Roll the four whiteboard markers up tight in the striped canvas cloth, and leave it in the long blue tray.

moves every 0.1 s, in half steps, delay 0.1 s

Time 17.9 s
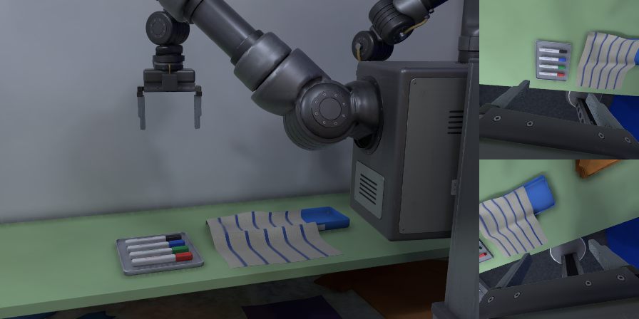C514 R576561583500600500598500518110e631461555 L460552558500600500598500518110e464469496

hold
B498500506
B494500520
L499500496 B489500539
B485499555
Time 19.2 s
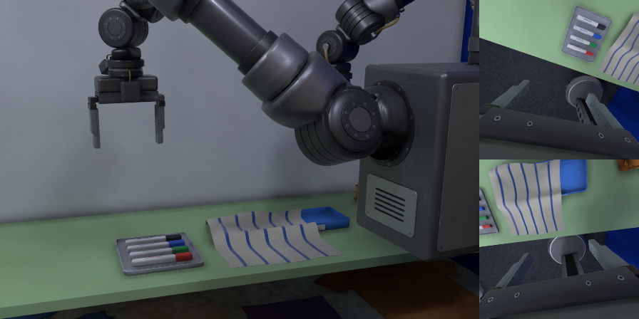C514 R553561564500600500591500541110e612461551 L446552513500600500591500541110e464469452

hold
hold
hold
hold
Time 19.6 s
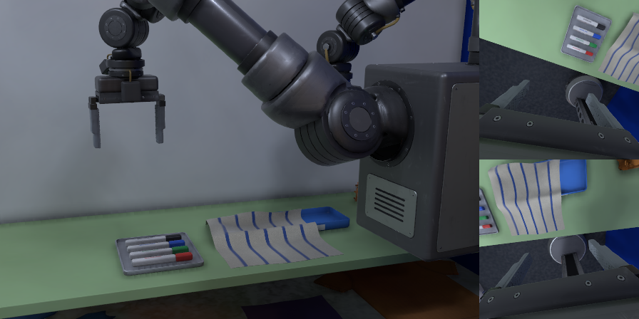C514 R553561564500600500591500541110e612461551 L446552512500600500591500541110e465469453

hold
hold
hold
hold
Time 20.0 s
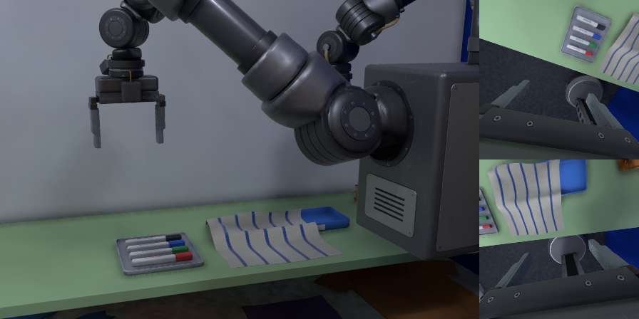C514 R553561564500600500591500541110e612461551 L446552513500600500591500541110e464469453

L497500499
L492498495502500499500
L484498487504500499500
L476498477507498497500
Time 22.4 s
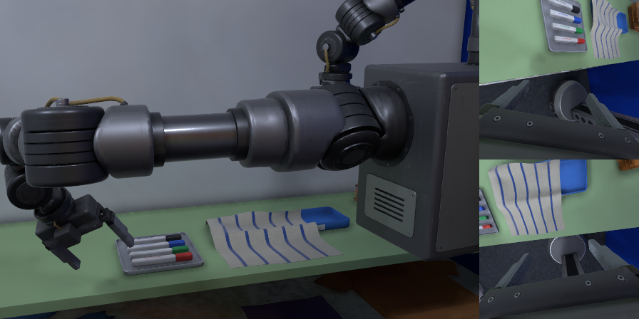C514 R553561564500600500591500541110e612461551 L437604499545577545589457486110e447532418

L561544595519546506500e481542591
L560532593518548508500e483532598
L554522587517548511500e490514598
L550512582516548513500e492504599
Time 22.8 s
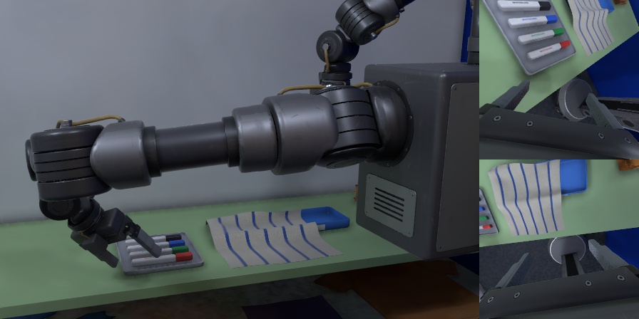C514 R553561564500600500591500541110e612461551 L449612517555574539581464454110e443542435

L540502577515546516500e496490598
L533496571511544519500e503480593
L524490564510540522500e501470587
L517484556510538522500e504462578
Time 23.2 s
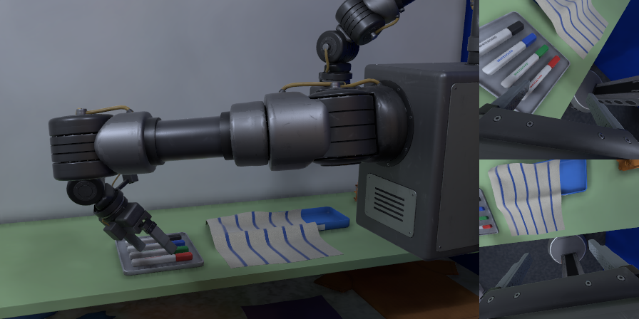C514 R553561564500600500591500541110e612461551 L456613532557577527565477428110e442541455

L508480550508536522500e508458572
L502476544508534522500e509454565
L497474537506530521500e511456558
L494472530505524519500e512454544
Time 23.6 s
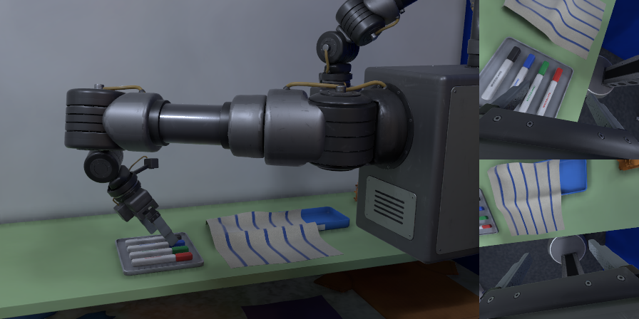C514 R553561564500600500591500541110e613462550 L458609541551584519548491413110e443533470

L493478526504522518500e510464539
L491478521504518516500e511464530
L491480516502514512500
L492482512502510510500
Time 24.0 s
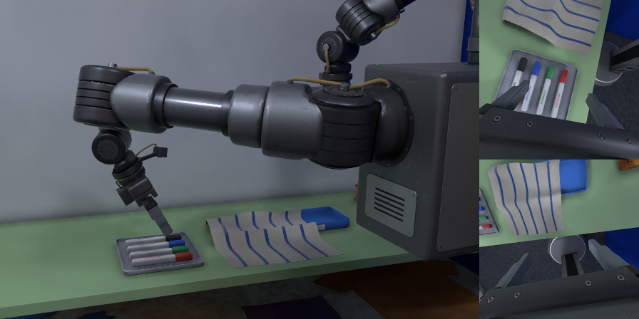C514 R553561564500600500591500541110e612461551 L456604546543589515536498407110e445525478

L494490507500506506500
L498494505501504504500
hold
hold
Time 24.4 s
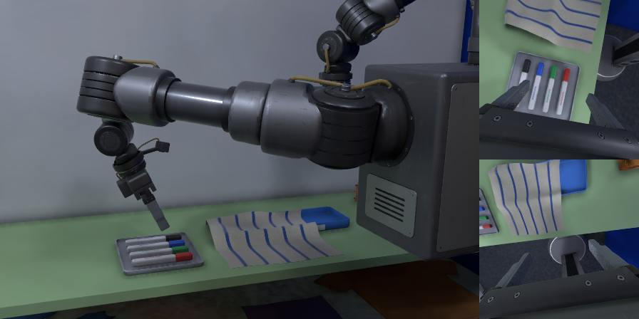C514 R553561564500600500591500541110e612461551 L455602548540591514532500405110e447522480

hold
R499508498499524503483
R499518498497552503460
R499530498496578506464
R497534499494590507460
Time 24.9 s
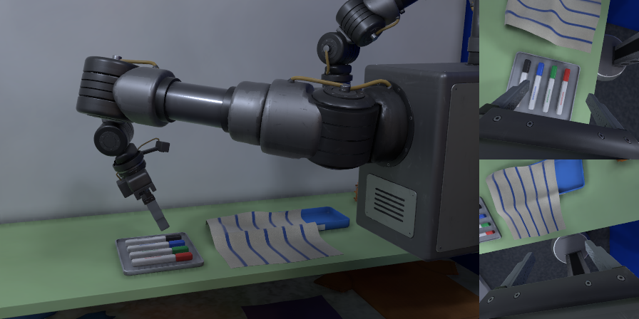C514 R553563564499600499596501526090e613462553 L455602547540591514532500405110e447522480

R497536497494598507500
R496536495492598507500
R496534495489598506500e509534541
R497534497489600504500
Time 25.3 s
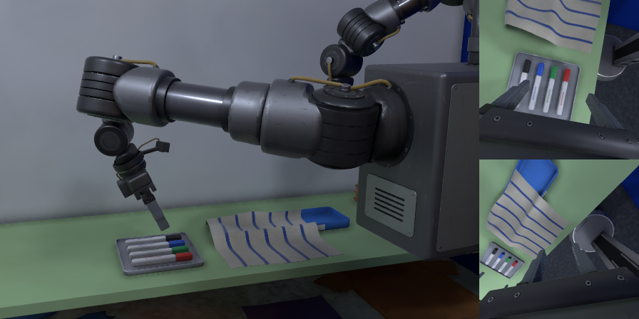C514 R553569563494600498596505472050e615469563 L455602548540591514532500405110e447522480

R497534497487598505500
R497536497487598505500
R497536497484598504500
R497536497484598502500e507542536
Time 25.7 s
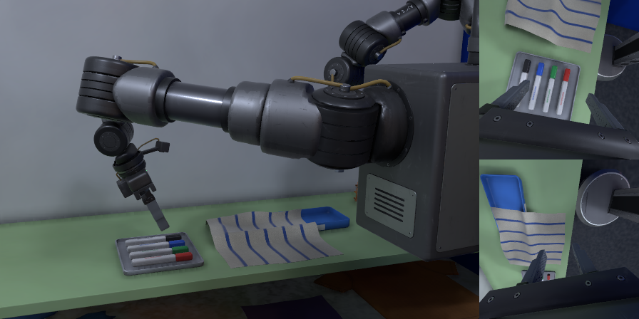C514 R552576563488599495557503418050e616477571 L455602548540591514532500405110e447522480

R497536497482598503500e508542533
R496534495482598503500e510542533
R497534497480596503500e510546533
R497534497477596502500e509546531
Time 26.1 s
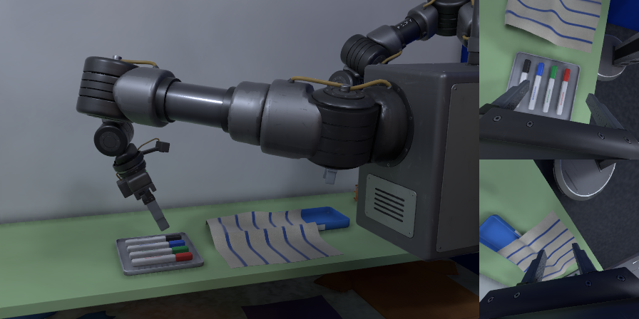C514 R551583562483598494493492401050e618485578 L455602548540591514532500405110e447522480

R497536497475596501500
R497536497475596501500
R497536497475596501500
R497534497474596499500
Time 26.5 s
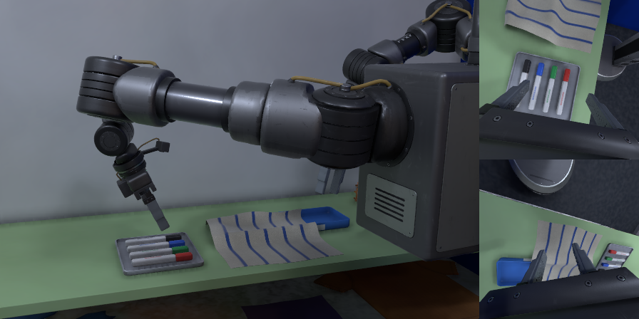C514 R550591561476597491429477433050e620495584 L455602548540591514532500405110e447522480

R497534497470594499500e510548522
R496534495468594499500
R497534497468592499500
R498536494467594497500
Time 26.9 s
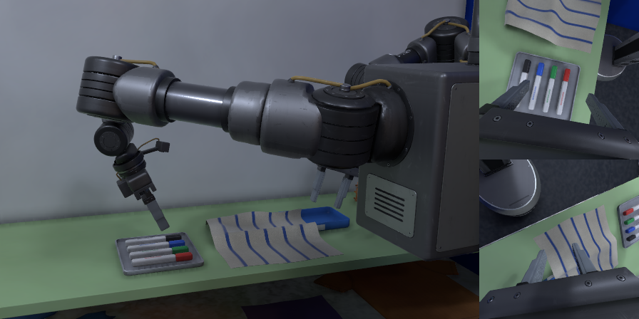C514 R549597561471595490406470486050e622505589 L455602548540591514532500405110e447522480

R497536497465594498500e513554517
R499536496464592496500
R497534497463592497500
R497532497463588497500
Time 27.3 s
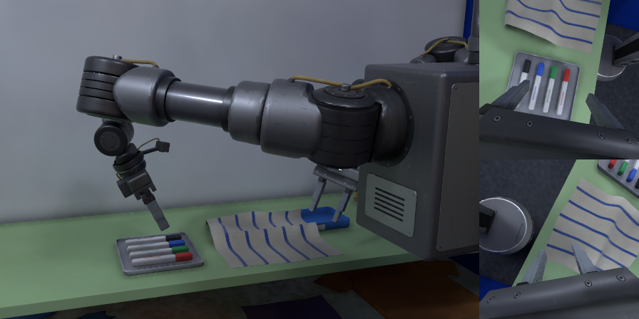C514 R549604560466593488418476552050e625516592 L455602548540591514532500405110e447522480

R497530499467578497500
R497524499473560497500e508536505
R499514498484536497500
R499504498494514500500
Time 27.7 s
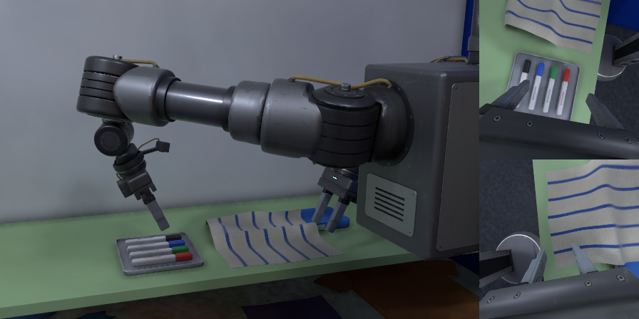C514 R548611560461591487463497593050e627527594 L455602548540591514532500405110e447522480

hold
hold
hold
L499516498500500500460
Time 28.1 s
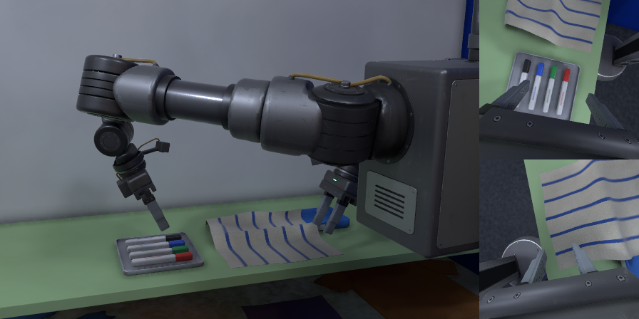C514 R548611559460591487469500595050e628528595 L455602548540591514532500405110e447521480

L499532496
L499544496
L497546497
L497548499
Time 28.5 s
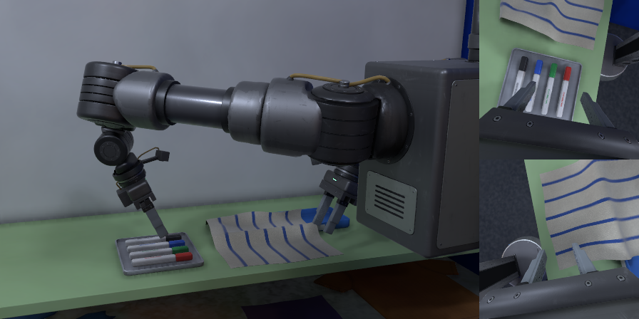C514 R548611559460591487469500595050e628527595 L455609547540590514532500405080e446524481

L499548496498498501500
L499548498
L499546498
L499544498
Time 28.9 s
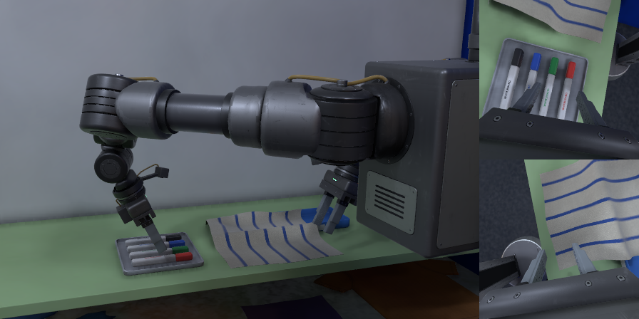C514 R548611559460591487469500595050e628527595 L454618547540591513532499405070e447530482

L500540500501500502460
L500526500501500502460
L500512500500500500460
L500502500500500500468
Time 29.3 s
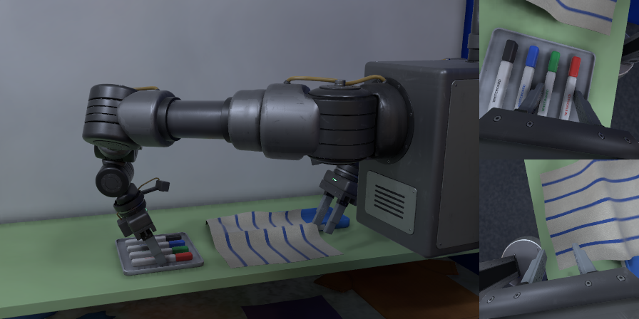C514 R548611559460591487469500595050e628527595 L454625547540591513532500405052e447534483

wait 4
L500500500500500500505
hold
hold
L500480500
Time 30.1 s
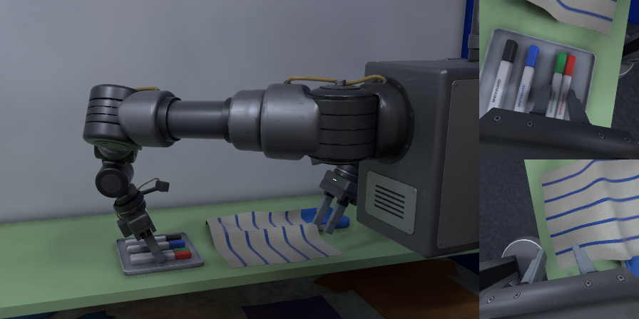C514 R548611559460591487469500595050e628527595 L454625547540591513532500405032e447534484

L503458501
L515438507
L537434512
L570452527500502500500e500474506
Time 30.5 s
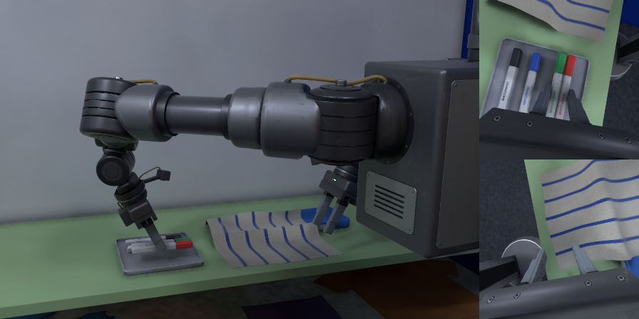C514 R548611559460591487469500595050e628527595 L456617547540591514532500405032e447531482

L598480538e508488522
L616500546
L616502548501502497500
L618502548
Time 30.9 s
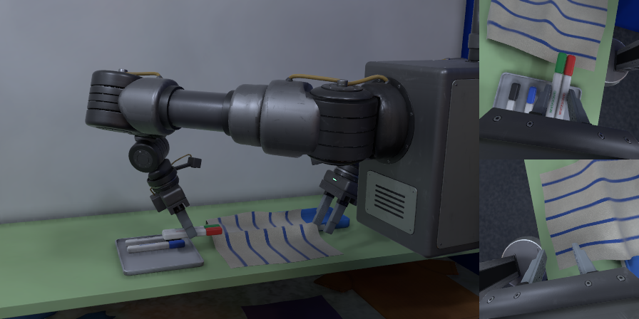C514 R548611559460591487469500595050e628527595 L472613554539591513532500405032e448528486

L615502544502502499500
L618502546500502500500
L618502546500502500500e539508569
L616502546500502500500e546506570
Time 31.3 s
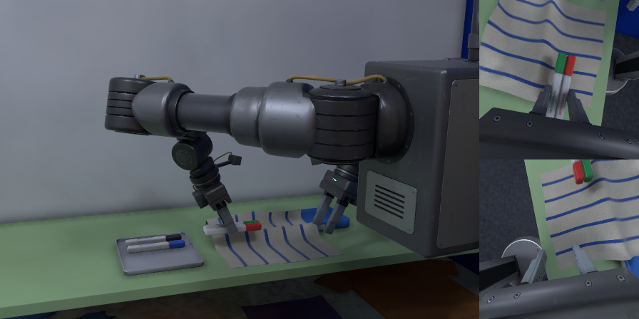C514 R548611559460591487469500595050e628527595 L498613564540591513530500405032e453531496

L610506544e548510570
L590520535e543520559
L565534525502502499500
L531546514
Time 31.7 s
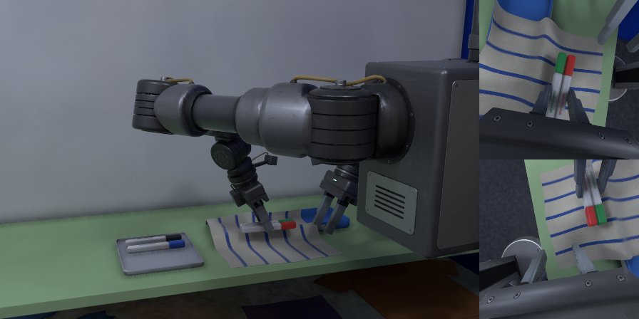C514 R548611560460591487469500595050e628528595 L518616572540591512529500404032e462533510

L512552504
L500544500
L500528500
L500512500
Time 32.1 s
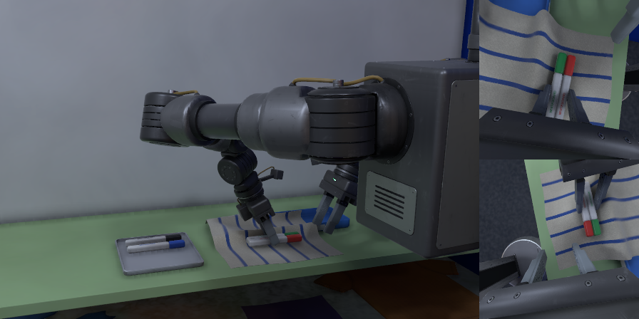C514 R548611559460591487469500595050e628527595 L520625574541591513529501404032e465540513

hold
L499500498498500501504
hold
hold
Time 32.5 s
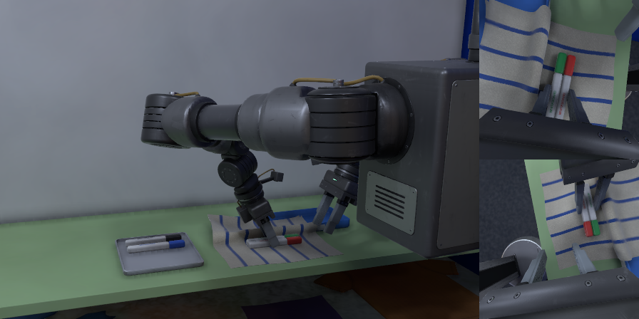C514 R548611559460591487469500595050e628528595 L520626574540591512529500404032e466541513

hold
hold
L500500500500500500512
hold
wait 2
